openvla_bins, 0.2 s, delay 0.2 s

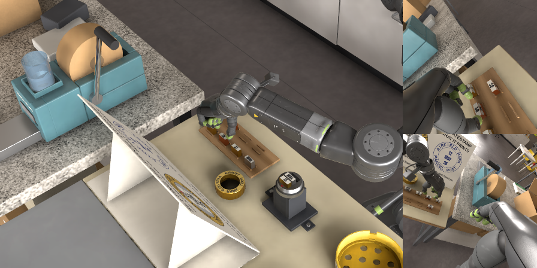R 197 -371 1566, 9 70 71, -93 31 -19, 96, tips 15 -12 123, 21 106 124, 4 106 125, -13 107 122, -28 104 102. L 53 -11 1630, 9 70 71, 58 54 -61, 19, tips 15 -23 124, 15 -71 125, 6 -43 74, -10 -40 66, -22 -39 59. Base. Camera 1207, -9 -70 -71

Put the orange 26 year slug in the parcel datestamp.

128 128 128 128 128 128 255 128 128 128 128 128 128 128 128 128 128 128 128 128 128 128 128 129 130 128 128 128 50 128 128 128 128 128 128 128 128 128 128 128 128 128 128 128 128 128 128
